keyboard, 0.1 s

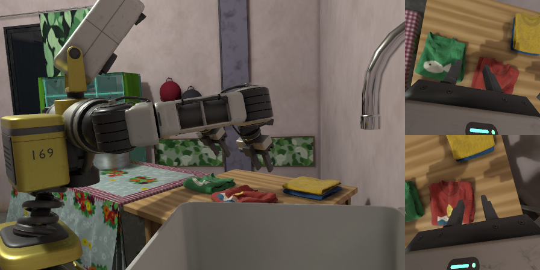R 197 253 1096, 35 88 32, 68 0 -73, 39. L 67 234 1292, 41 83 39, 69 0 -73, 50. Base. Camera 400, -1 12 99, 100 5 0

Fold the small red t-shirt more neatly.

R> a4 w8 q1 L> a7 w6 q1 B 0 0 -0.8
